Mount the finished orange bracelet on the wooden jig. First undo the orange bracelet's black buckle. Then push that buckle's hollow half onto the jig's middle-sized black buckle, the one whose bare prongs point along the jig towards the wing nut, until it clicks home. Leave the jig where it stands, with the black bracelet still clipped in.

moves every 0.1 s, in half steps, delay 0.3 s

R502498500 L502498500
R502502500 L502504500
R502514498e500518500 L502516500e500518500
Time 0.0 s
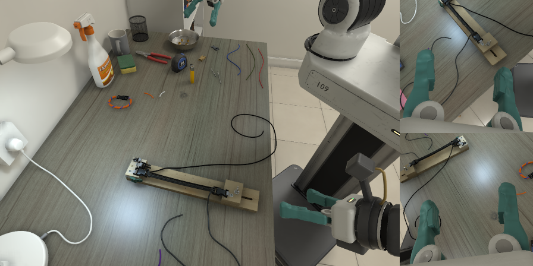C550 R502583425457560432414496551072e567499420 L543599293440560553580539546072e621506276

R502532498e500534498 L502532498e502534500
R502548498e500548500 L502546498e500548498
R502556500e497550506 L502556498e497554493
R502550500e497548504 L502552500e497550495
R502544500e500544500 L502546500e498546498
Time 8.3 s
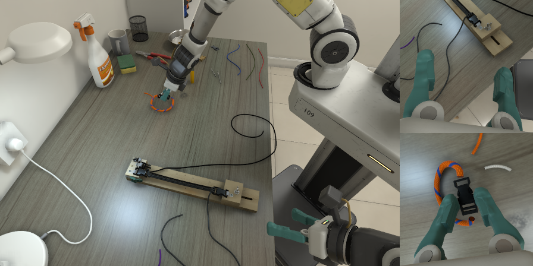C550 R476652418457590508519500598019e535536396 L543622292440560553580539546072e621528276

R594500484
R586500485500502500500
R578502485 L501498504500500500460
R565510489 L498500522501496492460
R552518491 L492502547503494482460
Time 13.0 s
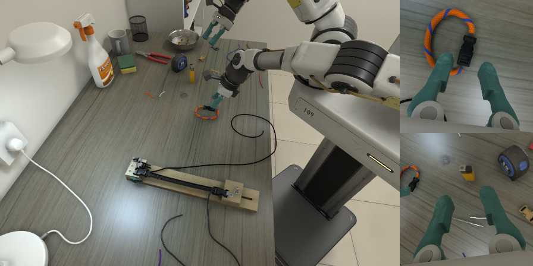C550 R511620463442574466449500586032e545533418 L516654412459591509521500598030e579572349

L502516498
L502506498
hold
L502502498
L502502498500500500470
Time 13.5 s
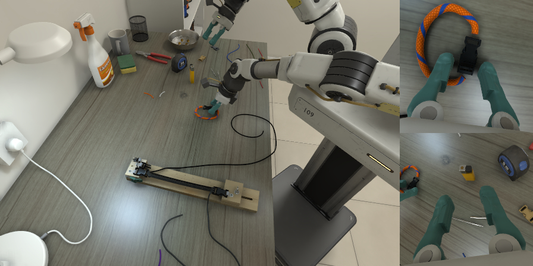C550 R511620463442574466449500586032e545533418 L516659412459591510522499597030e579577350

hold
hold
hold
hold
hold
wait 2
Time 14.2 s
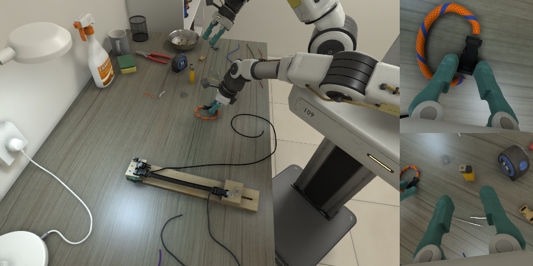C550 R511620463442574466449500586032e545533418 L516659412459591510522500597018e579577350

R505498485494488497500 L502496500504506501500
R510498467489474496500 L504488503510514502500
R515496450486468498500 L502480502516524501500
R517496440486468498500 L502474502520530502500
R518494434487466496500 L504468503522532502500
R520494432487466496500 L504462503524532502500
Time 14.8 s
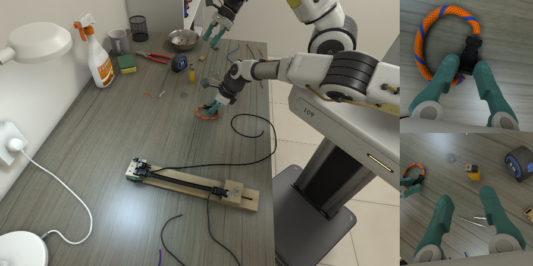C550 R513620457449573454438506578032e544534418 L516658412459589518531495595018e578574346

R520496432486466498500 L504456501524532502500
R520496433484466497500 L504452499524534502500
R522496435484466497500 L509450496522534504500
R522494435486466498500 L514450490521534506500
R520496434489468504500 L517450483516532511500
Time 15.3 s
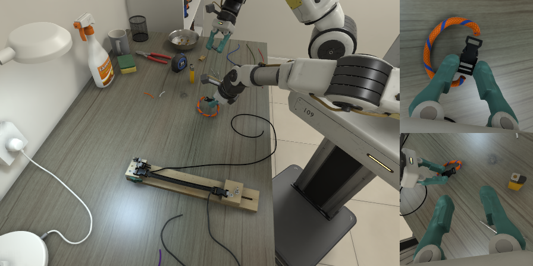C550 R517620443465568436421515559032e543533415 L516650413465584543553480582018e573569332

R518498434490468508500 L521454475513532517500
R518502436492466513500 L523460472511534520500
R519506438492466513500 L526466468511534520500
R516512442492468513500 L526470470511534520500
R513514451492468513500 L525474472511532520500
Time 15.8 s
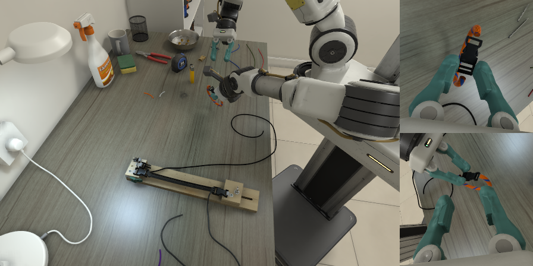C550 R522620425485560421406516530032e543532411 L520637408474572564578477558018e572569313

R511516459489468514500 L522478478511532520500
R510514469490468512500 L520482481511532520500
R508510477492468513500e494512513 L515486486511534520500
R507508483494470513500e509504528 L512488490509532520500
R506502491494480509500e513500527 L507492495506520513500
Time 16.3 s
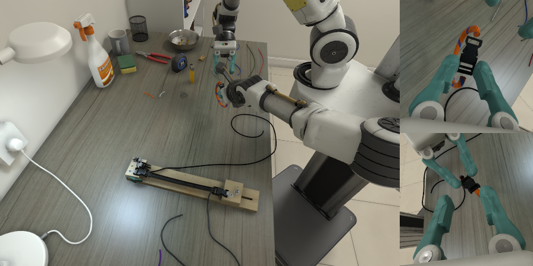C550 R524623414500553415400507505032e540534410 L525632402480563575593488535018e574578297

L506496499503508507500
hold
hold
hold
hold
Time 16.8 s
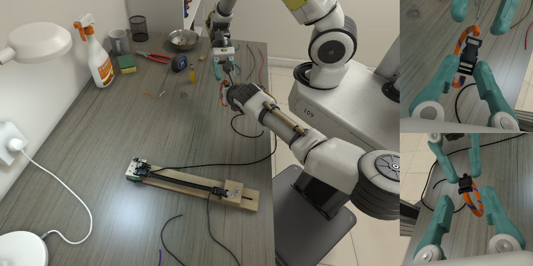C550 R525625411511550414401500487032e541535414 L527630401487557581598497518018e576587294

hold
R504498501
L504498501
hold
hold
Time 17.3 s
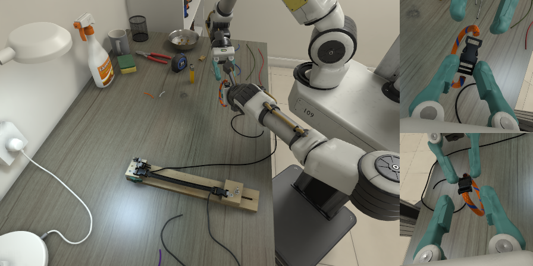C550 R525625411511550414401500487032e541535414 L527630401487557581598497518018e576587294

hold
hold
hold
hold
hold
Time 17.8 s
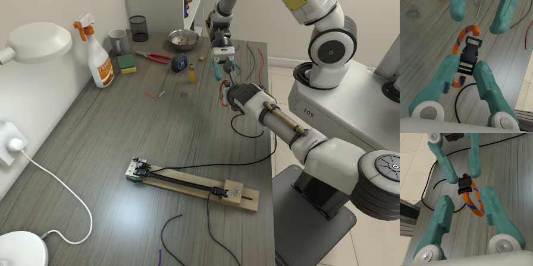C550 R525625411511550414401500487032e541535414 L527630401487557581598497518018e576587294

hold
hold
hold
hold
hold
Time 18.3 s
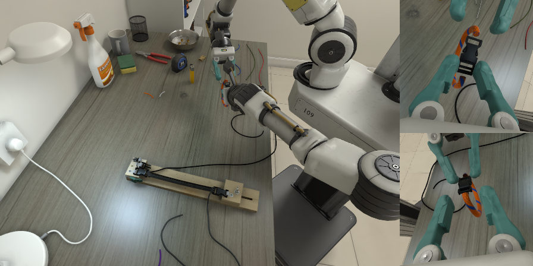C550 R525625411511550414401500487032e541535414 L527630401487557581598497518018e576587294

hold
hold
hold
hold
hold
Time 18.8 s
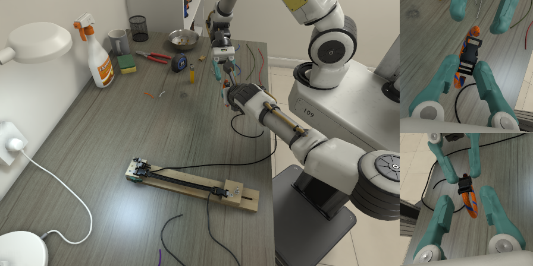C550 R525625411511550414401500487032e541535414 L527630401487557581598497518018e576587294

R506504491
R507508483502500500500e502498502
R508512477e504496503
R506514477e503498505
R506512477e502502502
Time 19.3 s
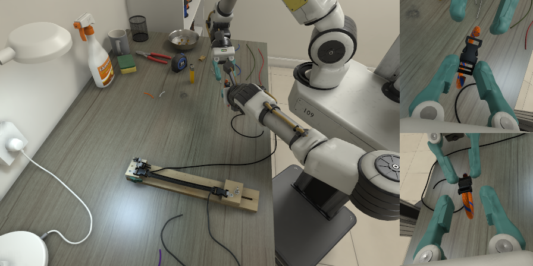C550 R526625410511550414401500487032e542535414 L527630401487557581598497518018e576586294

R506508479e502500500
R505506485
R504504489
hold
hold
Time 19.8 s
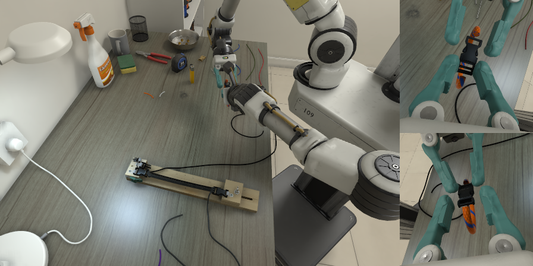C550 R527628405511550414401500487032e542534414 L527630401487557581598497518018e576587294

hold
R502498500500500500468
hold
hold
hold
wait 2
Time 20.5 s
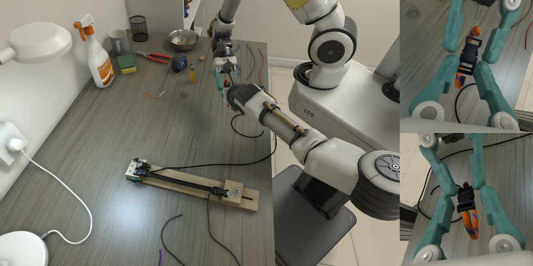C550 R527629404511550414401501487020e542534414 L527630401487557581598497518018e576587294

L502498500
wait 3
L503500496
L504504491
L505508483
L504512476
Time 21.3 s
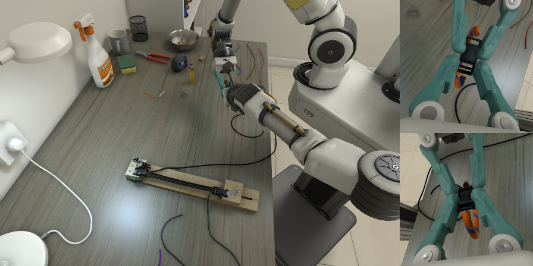C550 R527629404512550414401501487013e542534414 L527630401487557581598497518018e576587294

L505512472
L505514472
L505508483
hold
hold
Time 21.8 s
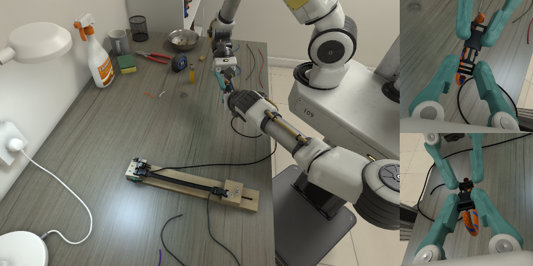C550 R527629404511550414401501487012e542534414 L528633395487557581598497518018e578589290

hold
hold
R502500502509510497500 L496520497
R499500504519522495500 L490542498
R499500508523528494500 L484560497
R500500510524526492500 L482566497
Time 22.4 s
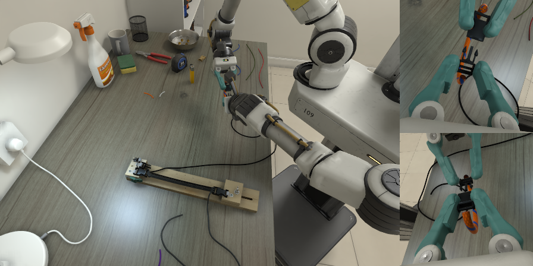C550 R527629404510552415401501489012e542534414 L527635395487557581598497518018e578590289

R500500512524526492500 L481568495
R498500512524528492500 L482564497
R498500512524528492500 L486550498
R499502516524526492500 L490536498500500500518
R499500518524526492500 L496518497
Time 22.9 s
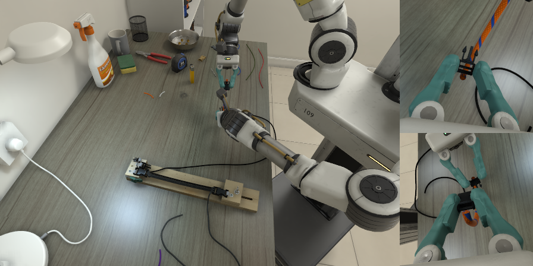C550 R526630406495568427401508514012e548527409 L522651394488557581598497517018e579602295

R499500516524526492500 L500506498
R491494504523526494500
R481486493523528494500 L502496498
R471478483519528495500 L504488491
R462472475514530499500 L506476479500498500500
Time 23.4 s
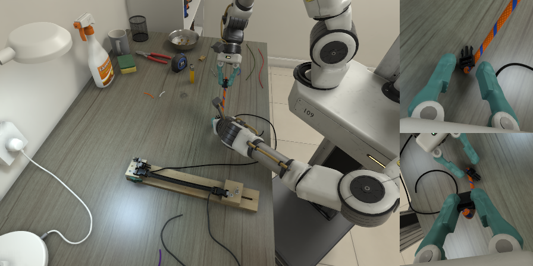C550 R524630410485582444408509538012e555521404 L521656394488557581598497517036e580606297

R451464467508532503500 L508464469498496500500e500464464
R444458460501534506500 L513452464494492499500e500444455
R436454450499536508500 L520438459491488496500e499420451
R434454439499536508500 L528428456487486494500e503400450
R438460426499536508500 L537422452487484494500
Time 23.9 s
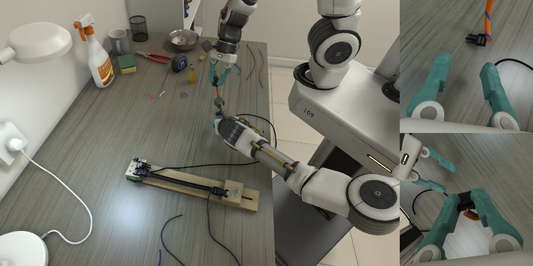C550 R511622402471587460423504564012e565515396 L523648387485559579598497521036e580599290

R446466417498536510500 L544424447487484494500
R457476409498536510500 L552440436485484495500
R467486403498536510500 L556454425485484493500
R473492400501536508500 L560472417485482493500
R479496403501534508500 L556482416487484494500
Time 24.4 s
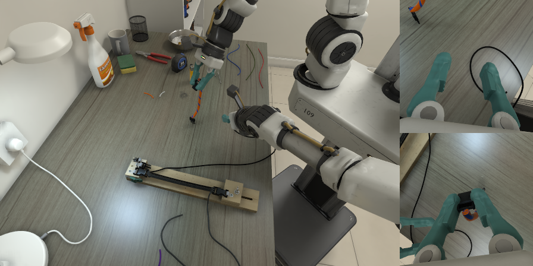C550 R498615385456585470444501583012e573513391 L531633375477568570594496534036e585572278

R483498422499526508500 L544490435489488494500
R491502446499518504500 L530494455492492497500
R493506462500514502500e491506462 L524496466494494497500
R492506466499514504500e496508444 L522496467494494497500
R491504462499514504500e500510433 L522496467494494497500
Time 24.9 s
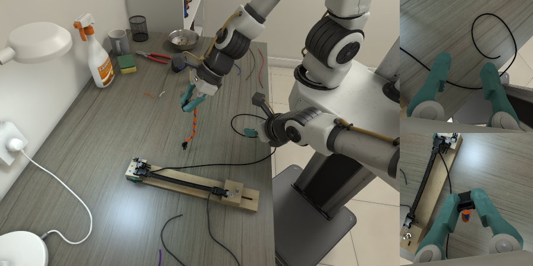C550 R492614364445582482467499594012e571513386 L543628358472575560589496546036e598555270

R482516452499520506500e497524404 L531496453492492499500
R468534439499528508500e494548365 L545494433491488496500
R458556440500534510500 L551494418487484494500
R457572448500536510500 L552494416485482493500
R460576462501536508500 L545496429485482493500e568454504
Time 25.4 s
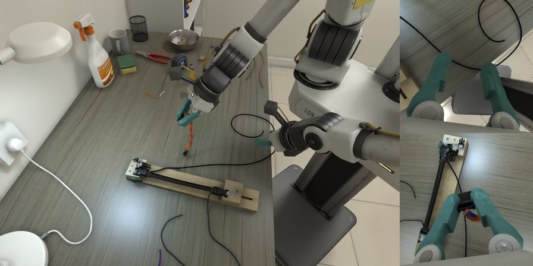C550 R488619354441580490482499598012e570518366 L550627346470579553585497553036e608548266

R466572476499536508500 L536498447485482493500
R475560483499536508500 L522498467489486496500
R481546491499536508500
R489528494499528506500 L503500496
L502500500
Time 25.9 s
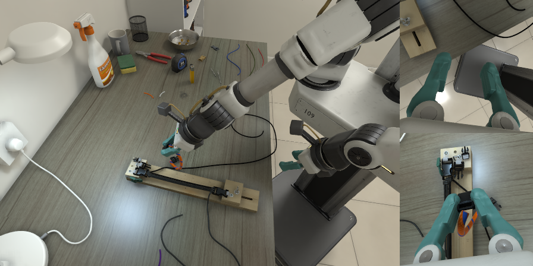C550 R478636344435576510514498599012e567541338 L559627330467586539576500565036e624537267

R502502500
hold
hold
hold
hold
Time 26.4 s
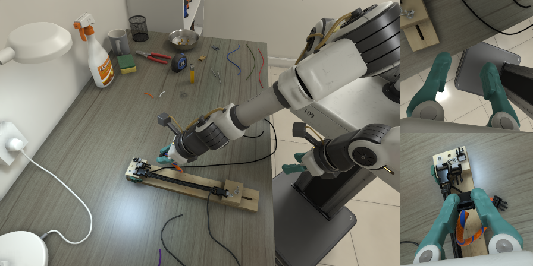C550 R477640343435574518526499597012e567547334 L560627330467586538576500566036e624536267

R500500502 L500498502
L497498504
R500500502
hold
hold
R502498502
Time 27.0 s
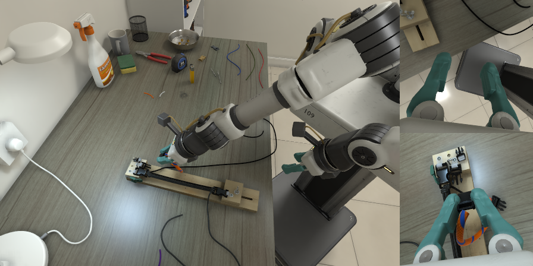C550 R477640343435574518526499597012e567547334 L559627330467586538576500565036e623537267

hold
hold
R500500500
R496514499500502502500
R490530498499506504500
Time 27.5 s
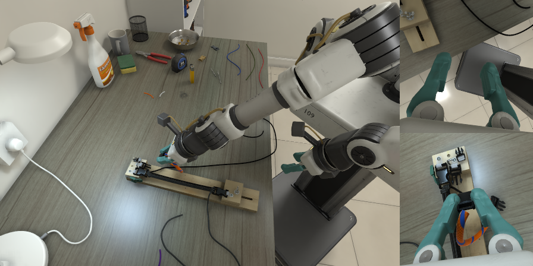C550 R477640344435574518526499597012e567547334 L559627330467586538576500565036e623536267

R486538498501508506500
R486538498501508506500
R486532501501506504500
R485524505501506504500
R487516506
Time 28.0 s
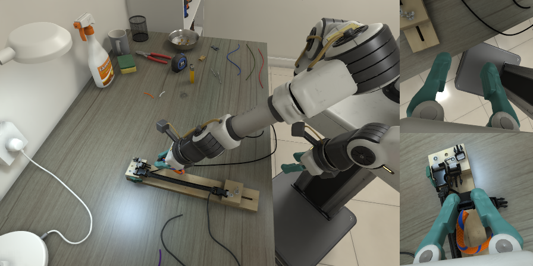C550 R474647343434572521530500595012e566557330 L559627330467586538576500566036e623536267

R489508504
R493494505497500495500
R495482503496500489500
R495476503495500485500
R493476505495500485500
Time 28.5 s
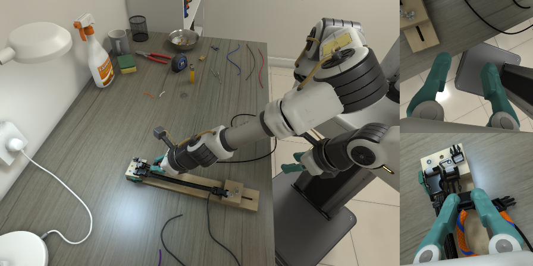C550 R470651344435572523533500594012e563561330 L559627330467586538576500565036e623536267

R491476504493500482500
R489478506493500482500
R489480506493500482500
R487482506493500482500
R487486506495500485500
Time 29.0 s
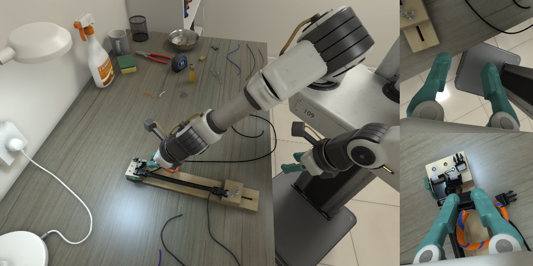C550 R469646344444581520533500594012e553548341 L559627330467586538576500565036e624536267

R489490504496500487500
R500492502496500489500
R504488499494500487500
R503486494494500487500
R498484489495500485500
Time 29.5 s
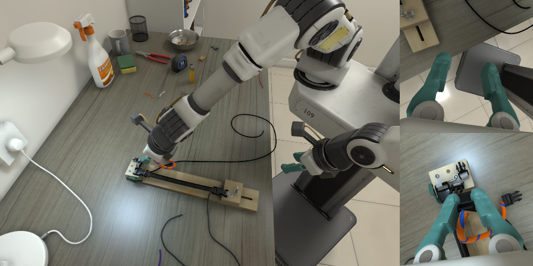C550 R466643345455588516533500594012e545544351 L559627330467586538576500565036e624536267

R494488489495500485500
R494492491494500487500
R497496495497500491500
hold
hold
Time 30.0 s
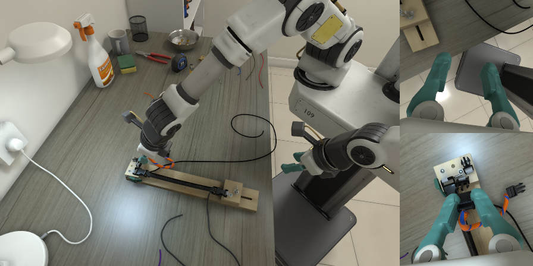C550 R465640343466593512533500594012e540542358 L559627330467586538576500565036e623536267

R502498500
hold
R500500500
R496502501498500500500
R496504501
R498506502
R500506500
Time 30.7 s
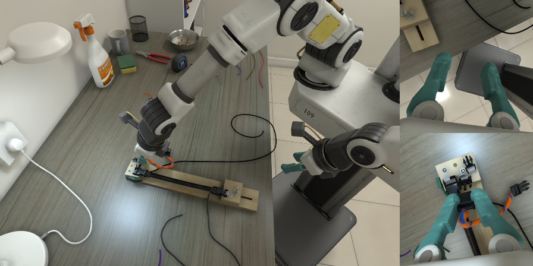C550 R465640342468594512533500594012e539543358 L559627330467586538576500565036e623536267

R500506502
R498506502
R498506502
R498508502
R498510502
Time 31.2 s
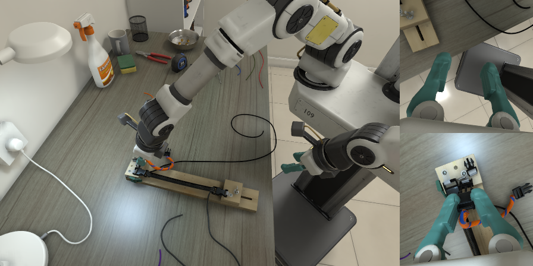C550 R464642343468594511533500594012e538545359 L559627330467586538576500565036e623536267

R495512503
R495514503
hold
hold
hold
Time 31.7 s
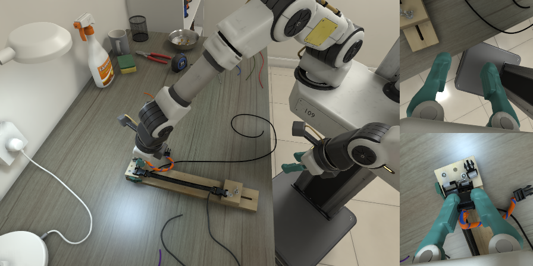C550 R463644343468594511533500594012e537547358 L559627330467586538576500565036e623537267

R502498500
hold
hold
hold
R502498500500500500510
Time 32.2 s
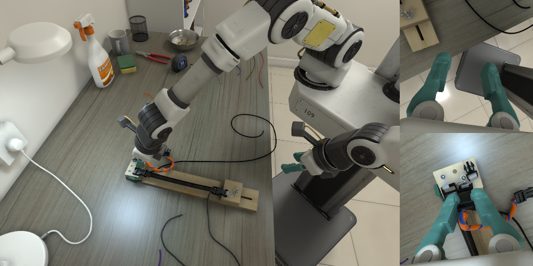C550 R463645343468594511533500594012e537547358 L559627330467586538576500565036e623537267

R502498500500500500505
hold
hold
hold
R500502502
R497506504
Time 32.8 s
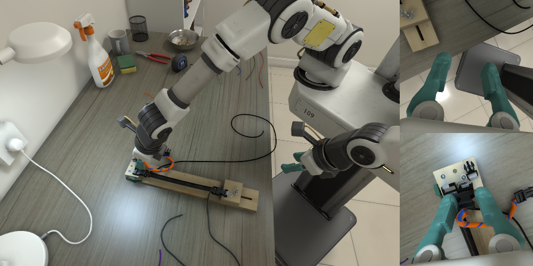C550 R463645343468594511533500594017e537547358 L559627330467586538576500565036e623536267

R495508503
R495510503
R495510503
R497510504
hold
